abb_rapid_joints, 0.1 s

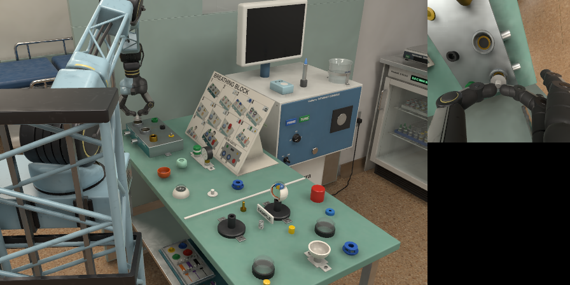R joints 12 60 18 70 -21 54 -83, 897 -39 93, 0 -2 -100, -5 100 -2, 4, tips 0 -16 158, 30 94 177, 0 12 160, -30 94 177. Torso joints 617. Base. Camera -779 -287 790, 89 -4 -45, -5 -100 0
MoveAbsJ [12.1,59.9,18.0,69.6,-21.0,53.6,-82.7], vmax, fine, tool0;
g_MoveTo 4.2;
Set_thumb [0.0,-15.7,157.9];
Set_index [30.3,94.4,176.7];
Set_middle [0.0,11.8,160.1];
Set_ring [-30.3,94.4,176.6];
Set_torso [617.4];
Set_base [0.0,0.0,0.0];

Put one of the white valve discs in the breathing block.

MoveAbsJ [12.0,60.6,17.8,70.0,-21.3,52.0,-82.5], vmax, fine, tool0;
g_MoveTo 0.0;
Set_thumb [0.0,-8.1,153.6];
Set_index [30.3,94.3,176.8];
Set_middle [0.0,-0.2,153.2];
Set_ring [-30.3,94.3,176.7];
Set_base [0.2,0.0,0.0];
